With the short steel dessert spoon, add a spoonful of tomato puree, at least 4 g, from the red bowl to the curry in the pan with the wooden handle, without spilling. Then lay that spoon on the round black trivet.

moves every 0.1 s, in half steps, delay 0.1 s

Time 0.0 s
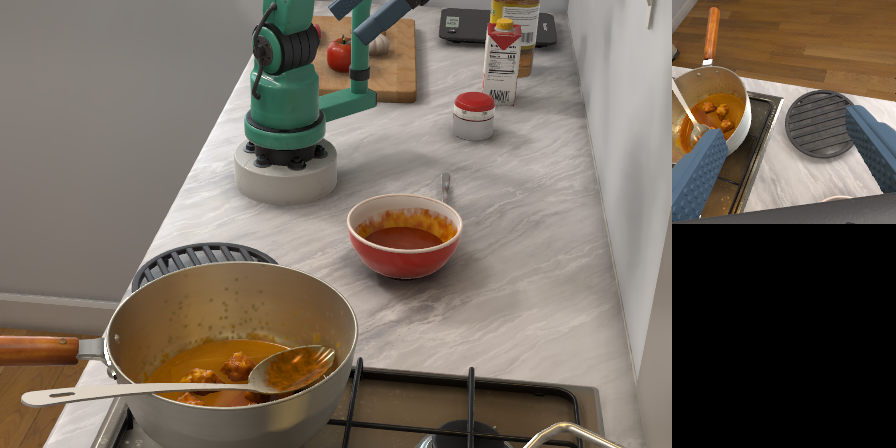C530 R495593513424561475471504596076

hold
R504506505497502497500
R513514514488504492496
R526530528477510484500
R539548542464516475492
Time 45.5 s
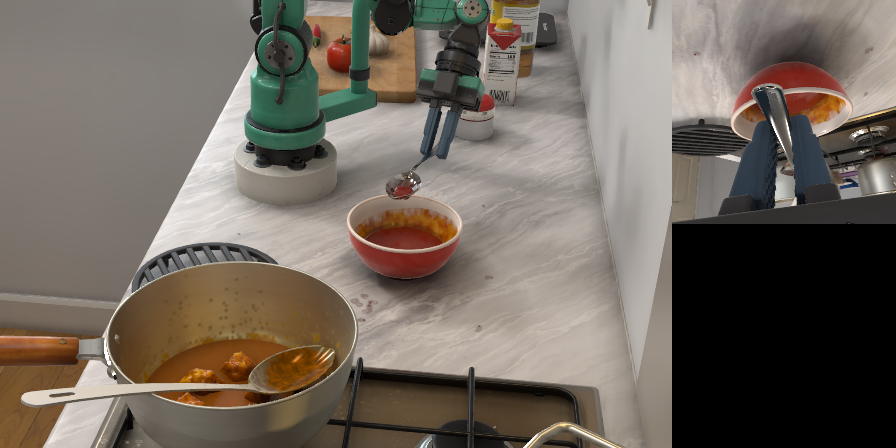C530 R524649551473577442591500458010

R501496502
R501496502
R501496502
R502496504
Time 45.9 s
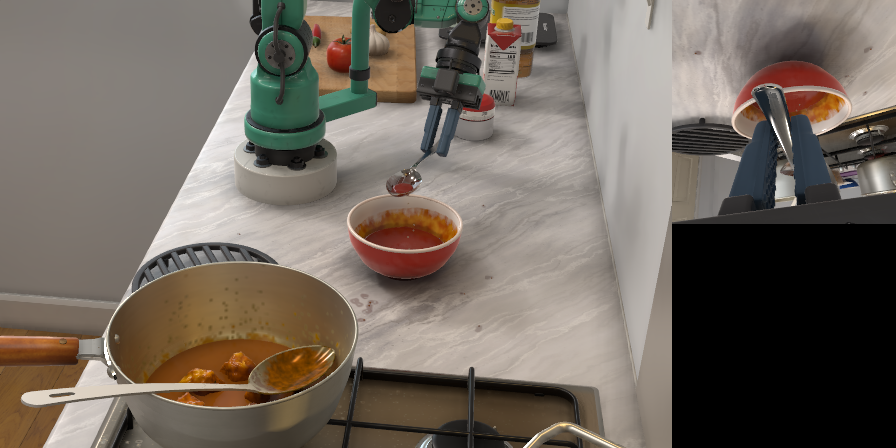C530 R525648551473577442591500458010

R502496504
R501496502
R501496502
R501496502
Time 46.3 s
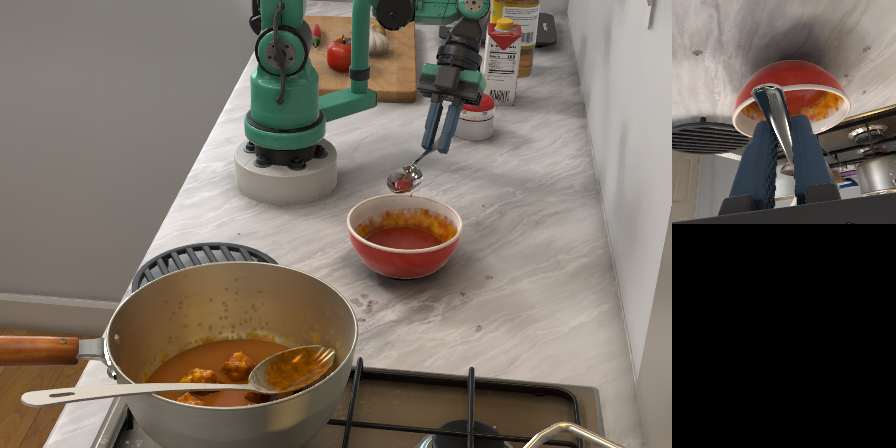C530 R525647552473577442591500458010

R501496502
R501496502
R501496502
R501496502
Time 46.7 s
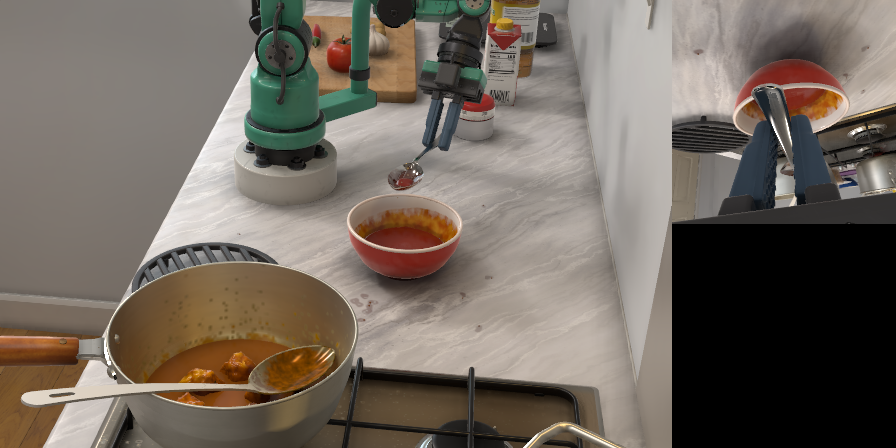C530 R525646552473577442591500458010

R501496502502500499500
R500490500504500498500
R498484496505500497500
R491476486505500497500
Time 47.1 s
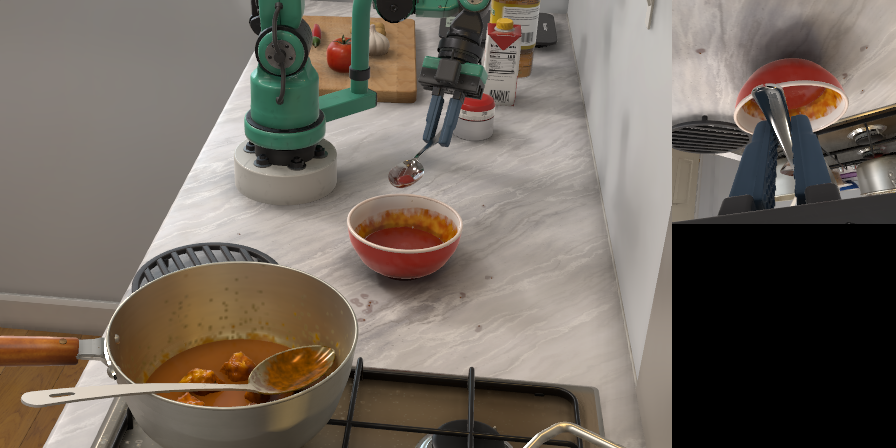C530 R525644552474579444591500458010

R484472474504500498500
R475468456502502499500
R468466440
R456468419498504501500
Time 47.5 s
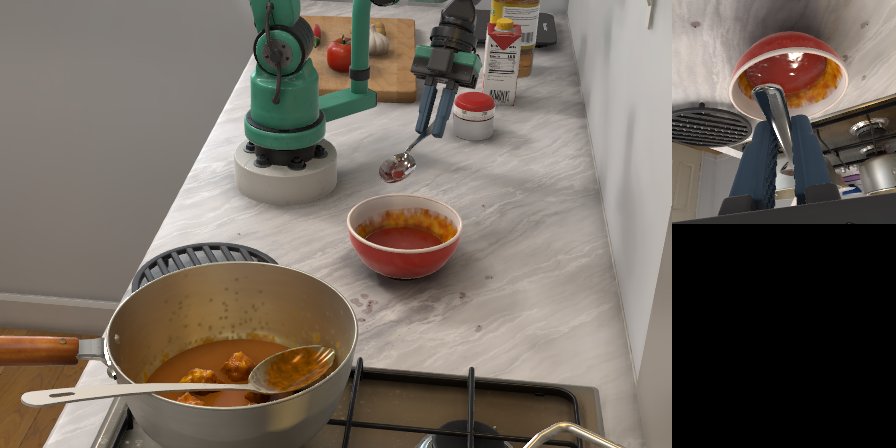C530 R521639546475581446590500457010

R448474405495506503500
R439482392495506503500
R434488381495506503500
R430496372493506503500
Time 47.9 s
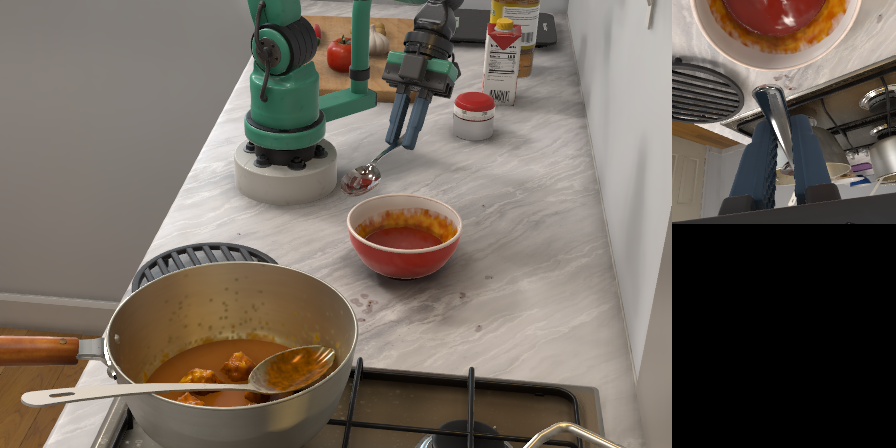C530 R508634522471579446588500453010

R426502367493506503500
R426504369494506505500
R431504373494506505500
R435506382495506503500
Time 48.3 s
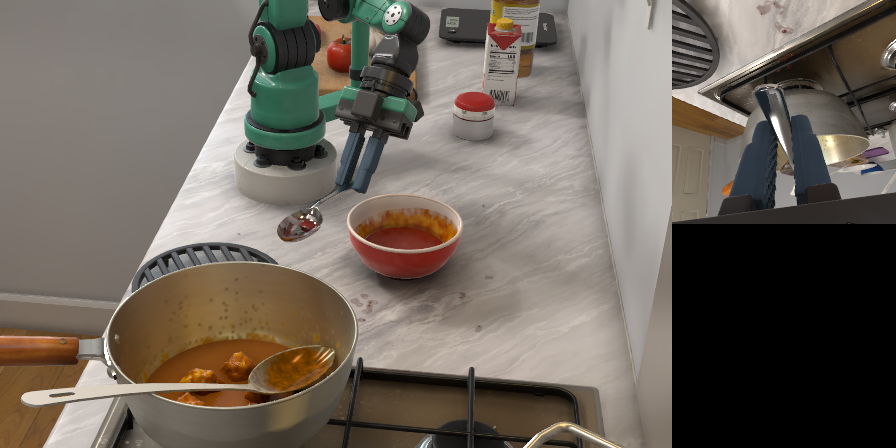C530 R494634496467576444586500449010

R440506393494504501500
R451504408495504494500
R464504426494502483500
R476500447492502464500
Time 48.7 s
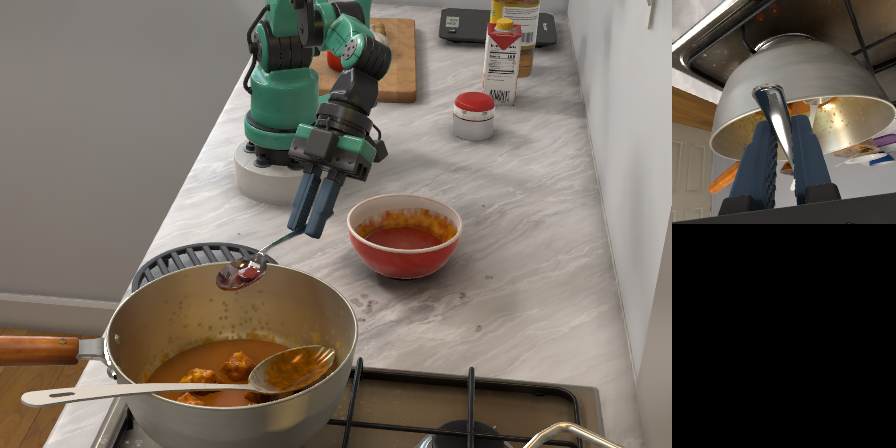C530 R483635477469576443584494447010

R487494462488502444500
R495486474487506424500
R500480485486510412500
R503478488479518402500
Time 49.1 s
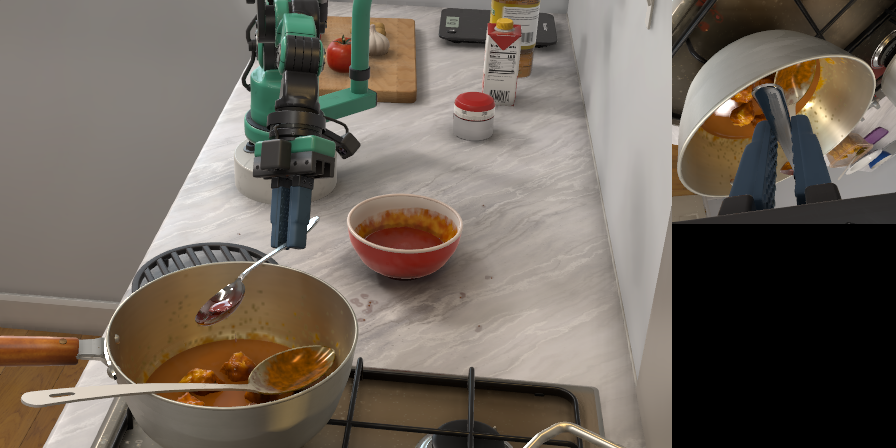C530 R481634471500578438573457446010

R503478488475526397500
R500476487476532395500
R498476486478536400500
R495478485480542408500
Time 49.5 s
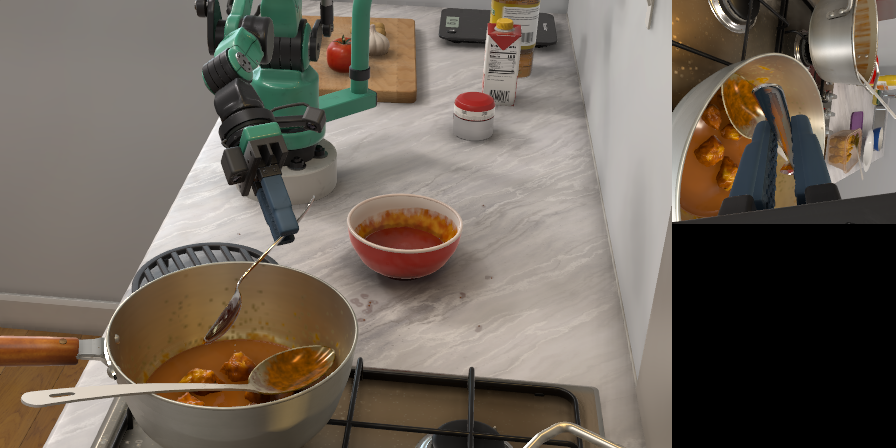C530 R481629468537548420504413450010

R491480486483544415500
R492484488486540427500
R492488488488534441500
R494492492493526461500
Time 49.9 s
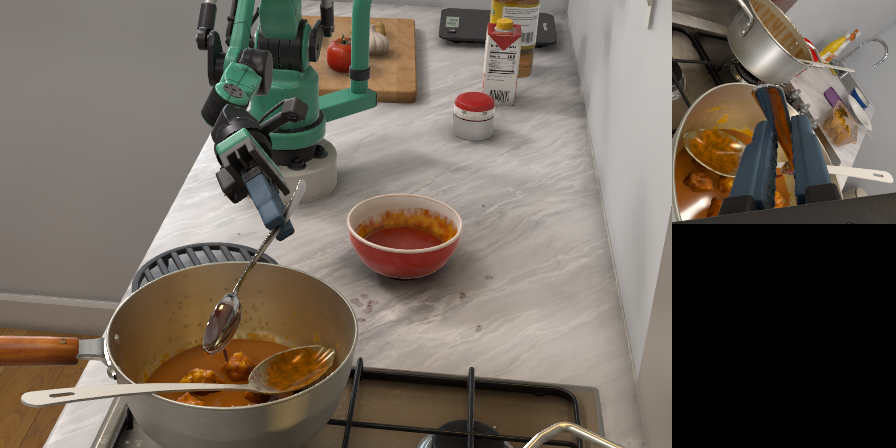C530 R480625466531522408451420465010

R496496495496516478500
R498498496498508490500
hold
R500500500500500500500
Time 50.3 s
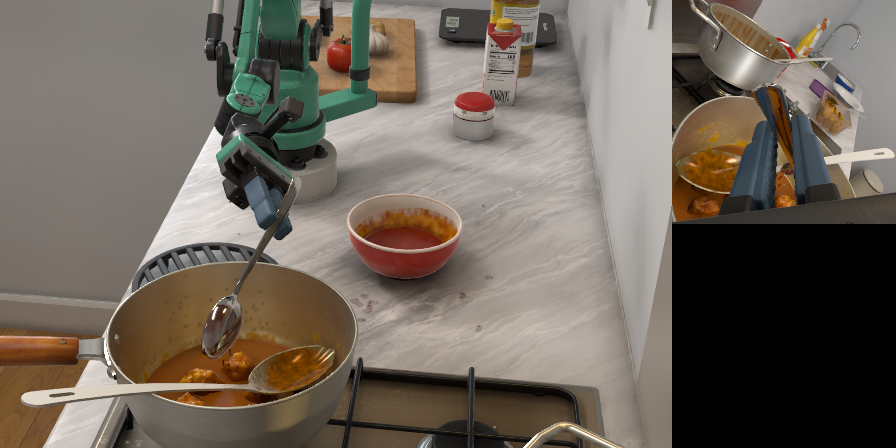C530 R479625464524515404436428473010

hold
hold
hold
hold
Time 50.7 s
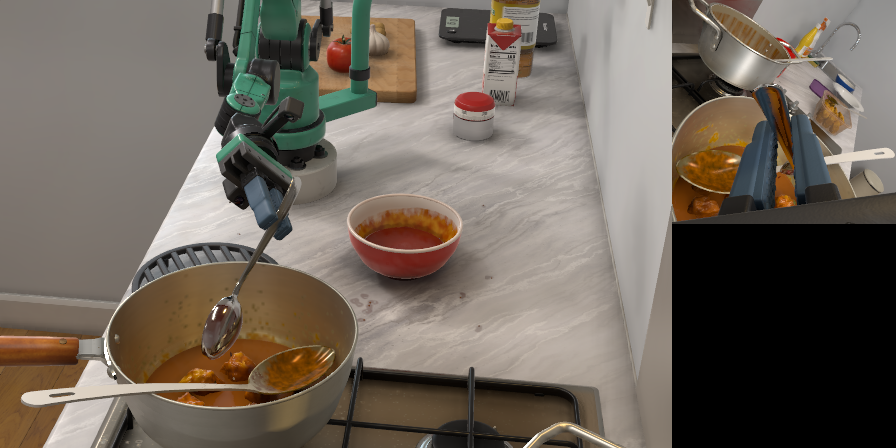C530 R479625465524515404436428472010

hold
hold
hold
hold
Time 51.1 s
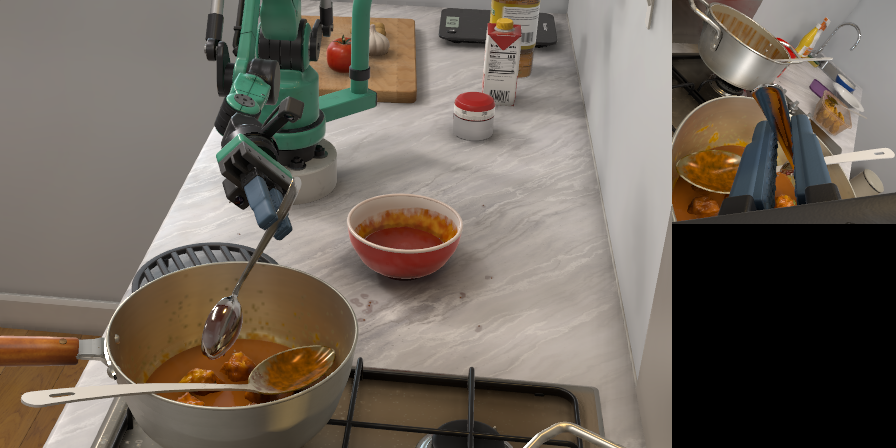C530 R479625465524515404436428472010

hold
hold
hold
hold
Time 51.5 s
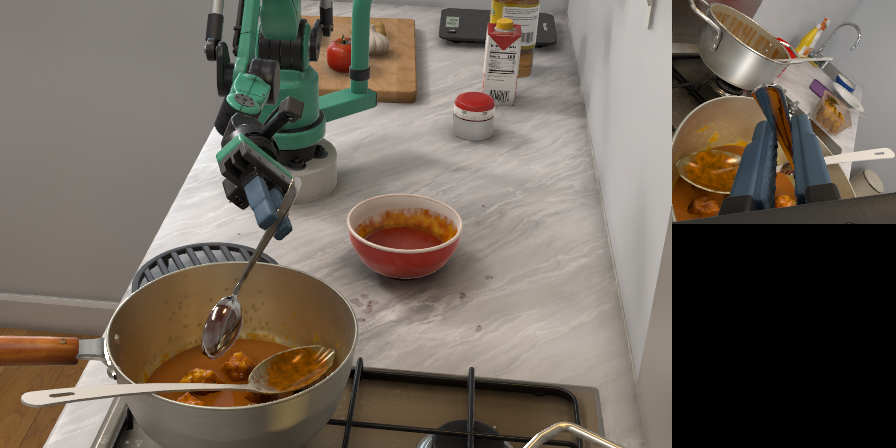C530 R479625465524515404436428472010

hold
hold
hold
hold
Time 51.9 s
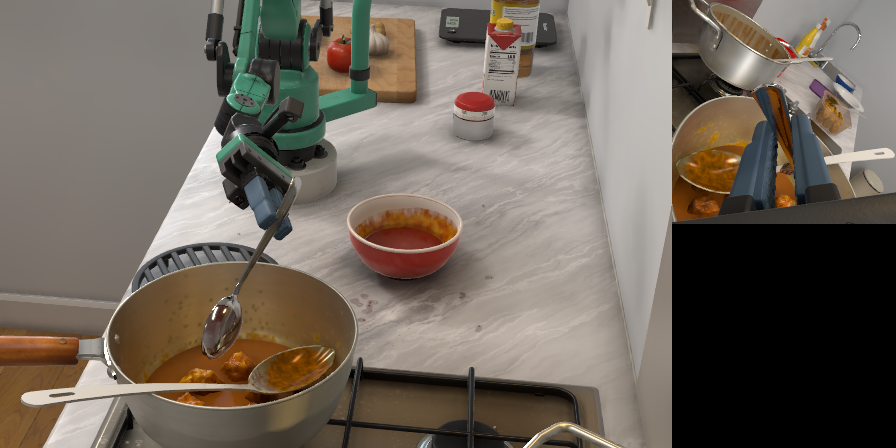C530 R479625465524515404436428472010

hold
hold
hold
hold
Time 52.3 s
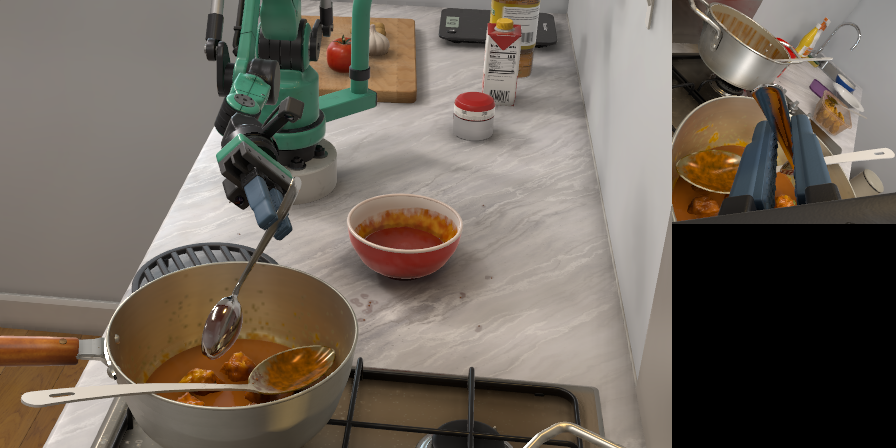C530 R479625465524515404436428472010

hold
hold
hold
hold
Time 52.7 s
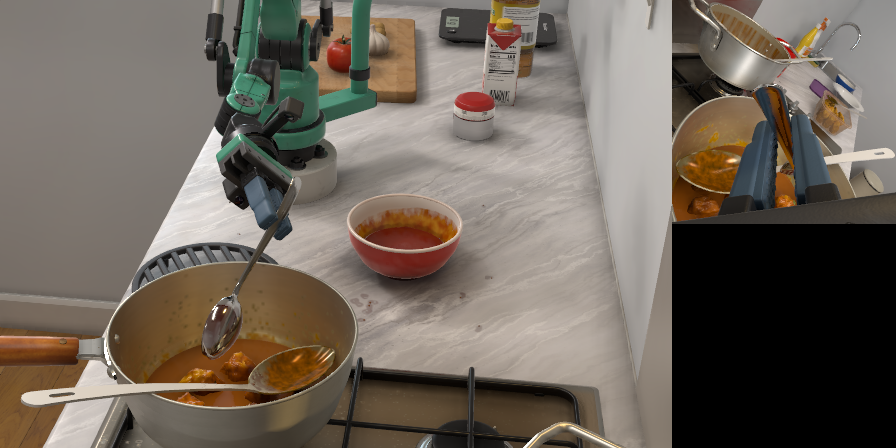C530 R479625465524515404436428472010

hold
hold
hold
hold
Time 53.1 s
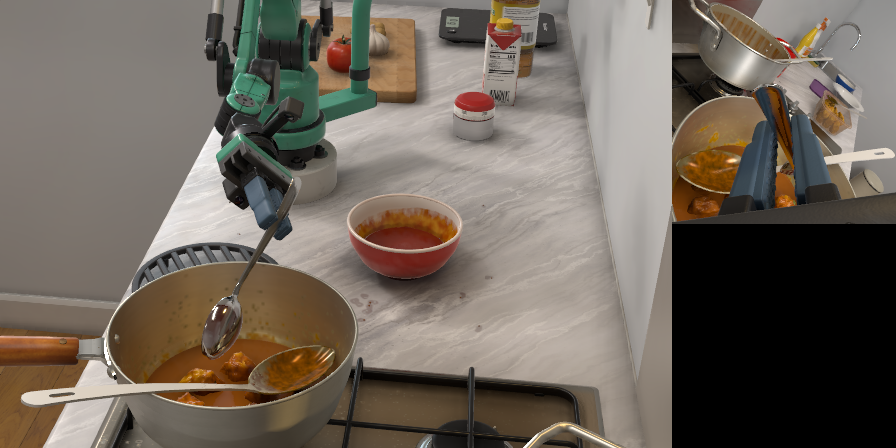C530 R479625465524515404436428472010

hold
hold
hold
hold
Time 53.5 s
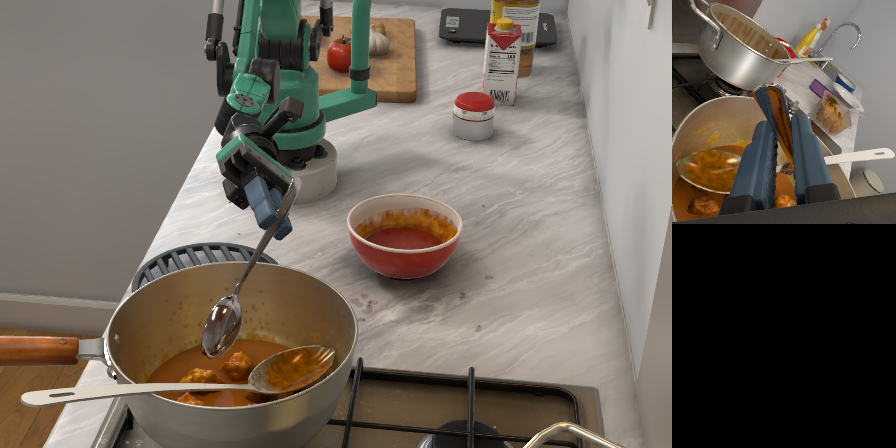C530 R479625465524515404436428472010

hold
hold
hold
hold
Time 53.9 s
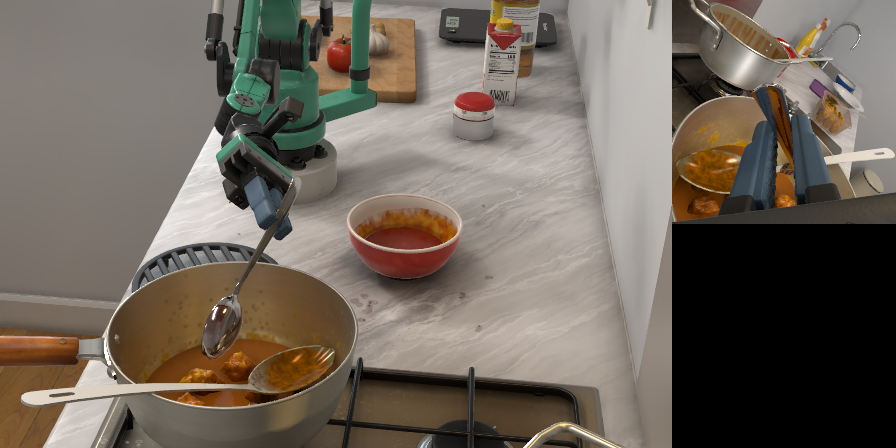C530 R479625465524515404436428472010

R501500502501496506500
R503500503505488515500
R504502505507478530500
R506502508509468544500
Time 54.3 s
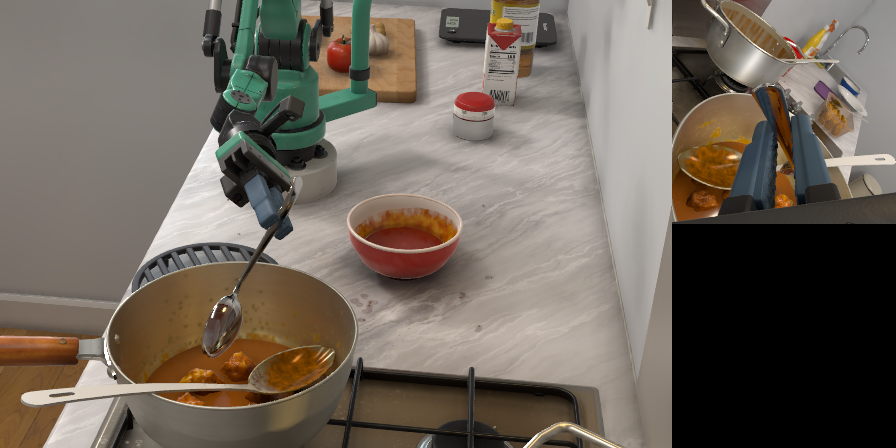C530 R479625465530521407447423465010

R506504513514460560500
R507506515518454573500
R505510515521450585500
R503512516522450591500
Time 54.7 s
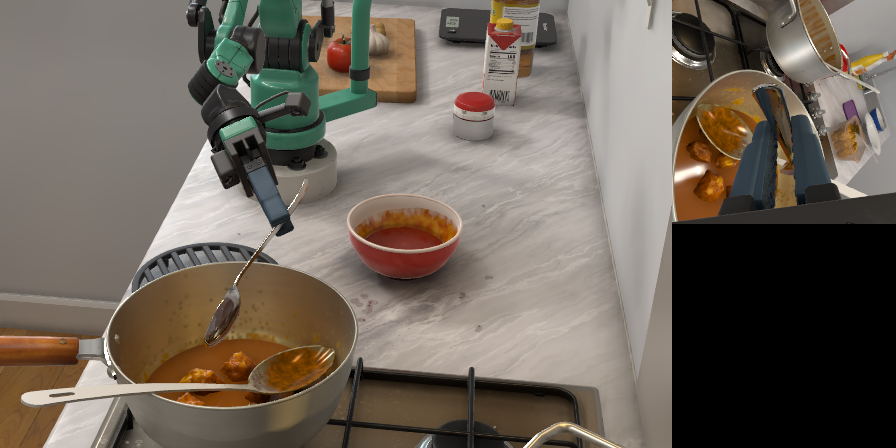C530 R481626468540550423503415447010

R499512518524454595500
R500512520524458599500
R503512525524466595500
R506510532520472587500
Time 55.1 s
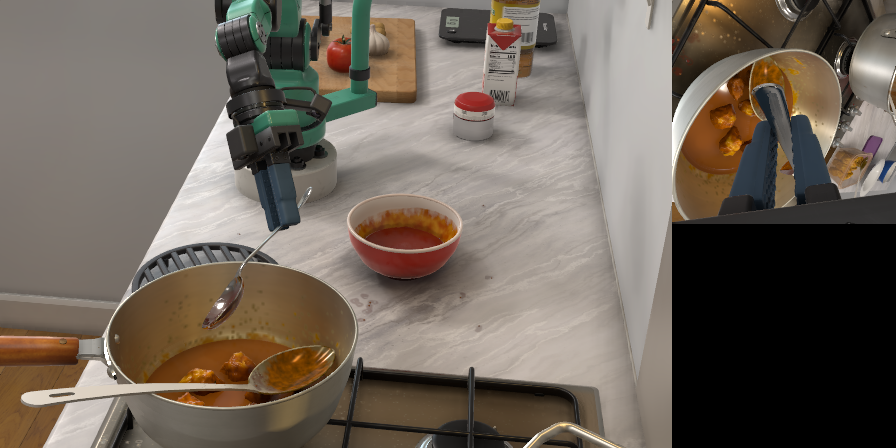C530 R481629472514582444568451446010

R514510544518480578500
R523510555514484564500
R535508572510490546500
R545506587506492528500
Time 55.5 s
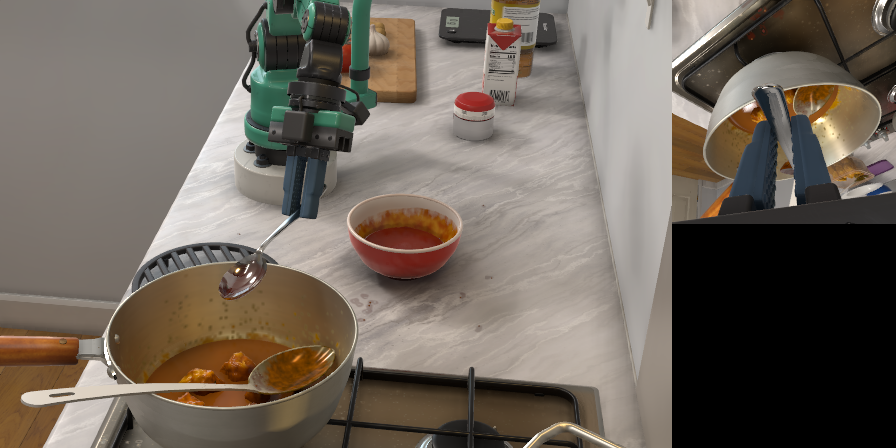C530 R486631483481586453588494452010

R555504600504496514500
R561502608502498504500
R567500617500498500500
R570502620
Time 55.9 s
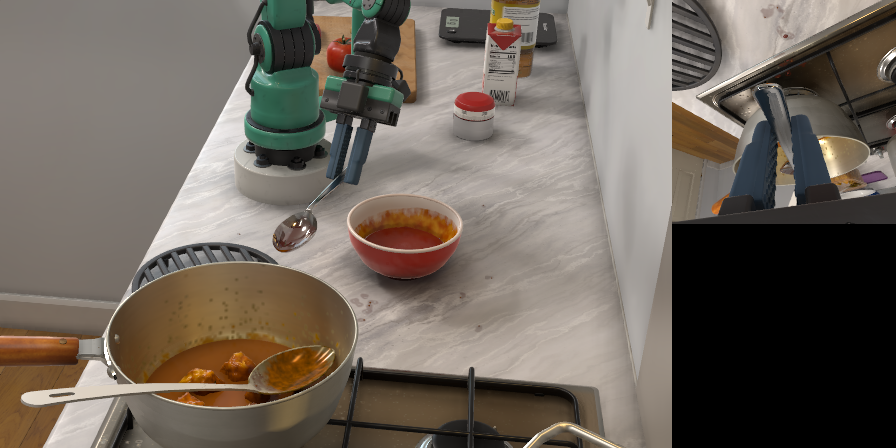C530 R496631502476585453589500454010

R573504625504498498500
R571504621509498496500
R565506613512498492500
R562510606517498490500
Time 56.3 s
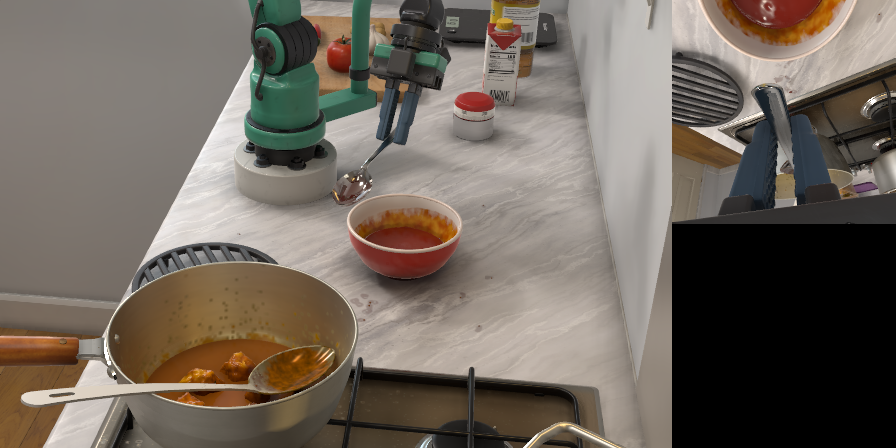C530 R512631530478587456590500456010

R553516592522498490500
R546524576525498488500
R535532557526498486500
R526540543526500486500
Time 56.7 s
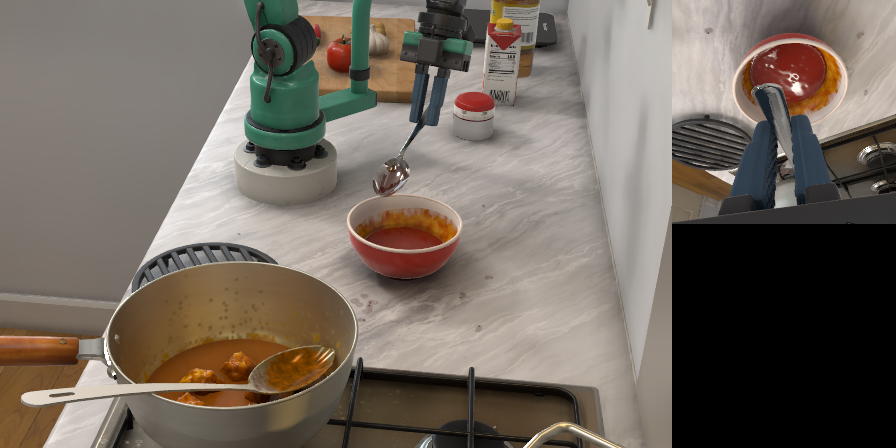C530 R522636546486594470591500458010

R517550527524500489500
R510558513520500491500
R504562505515500493500
R500564500509500496500
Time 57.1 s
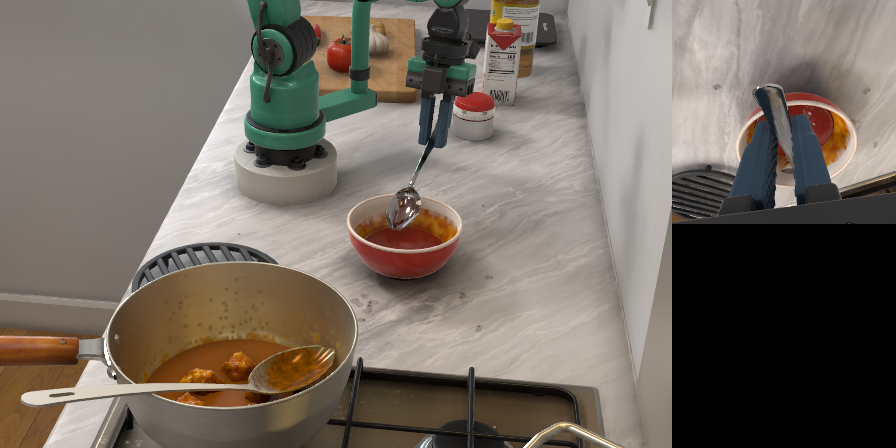C530 R524646550492598483591500458010

R497560495
R500550496505500497500
R506516513520500491500
R511486524529500487500
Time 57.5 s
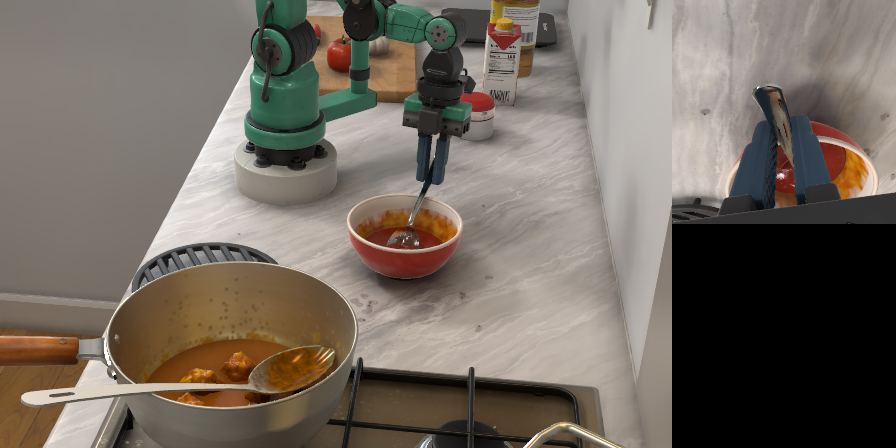C530 R524657550496599491591500458010

R503496505505500497500
R490526478469500514500
R488532475438500528500
R493518485424500535500
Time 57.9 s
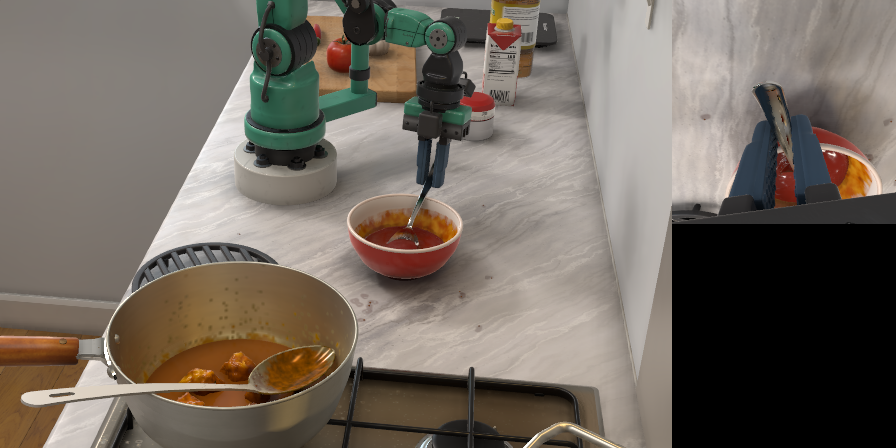C530 R523660548488596476591500458010

R497502495424500535500
R497488495438500528500
R497478495460500518500
R499474498487500506500
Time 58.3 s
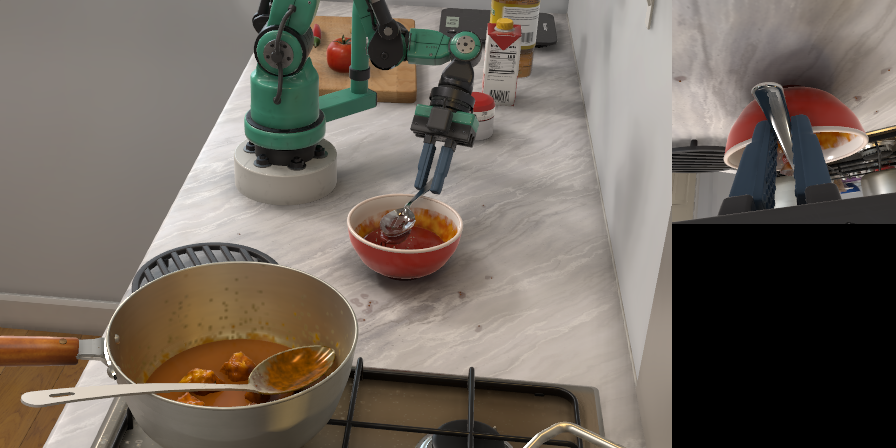C530 R523659547472574439591500458010

R502472504505500497500
R503476505509500496500
R502482504507500497500
R502490504
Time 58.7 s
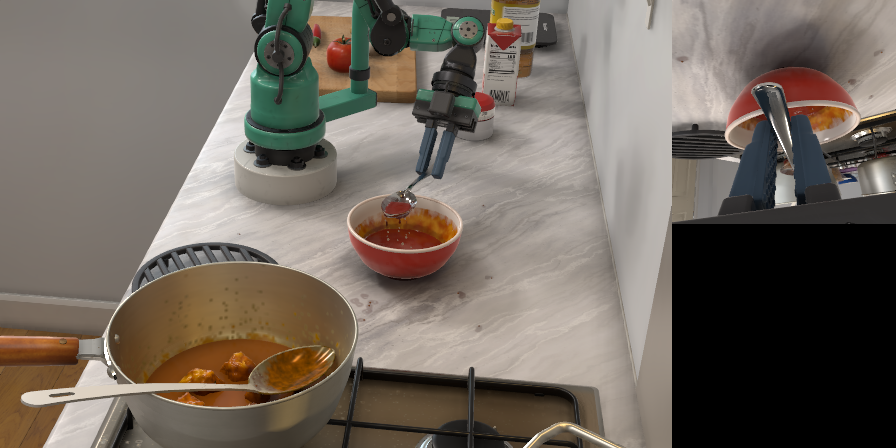C530 R523653548473575440591500458010

R501494502
R501496502
R501496502
R502496504
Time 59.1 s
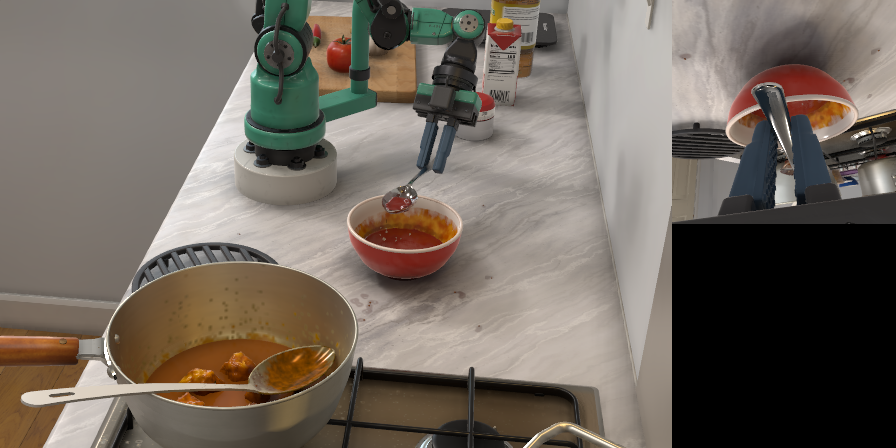C530 R523652549473576441591500458010

hold
R501496502
R501496502
R502496504
